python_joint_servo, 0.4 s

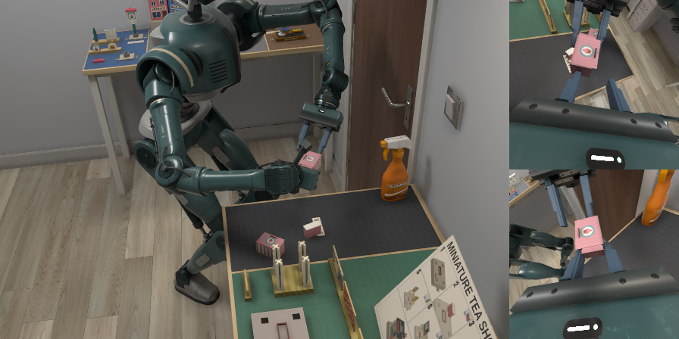R joints 50 48 -30 72 -64 96 -71, 506 -260 154, -6 86 -51, 100 3 -7, 36. L joints 105 5 -114 77 -29 31 -48, 478 -177 165, -4 -76 -64, -100 -2 8, 48. Torso joints 265. Base. Camera 1005 -1358 1060, -41 69 -59, 88 47 -6
right.servo_j([0.866, 0.831, -0.526, 1.260, -1.123, 1.682, -1.245])
right.gripper.move(0.036)
left.servo_j([1.826, 0.081, -1.998, 1.350, -0.502, 0.548, -0.841])
left.gripper.move(0.048)
torso.move(0.265)
base.move(0.000, 0.000, 0.000)

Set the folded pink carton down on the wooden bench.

right.servo_j([0.865, 0.831, -0.526, 1.260, -1.123, 1.681, -1.247])
right.gripper.move(0.033)
left.servo_j([1.830, 0.080, -1.985, 1.246, -0.450, 0.647, -0.903])
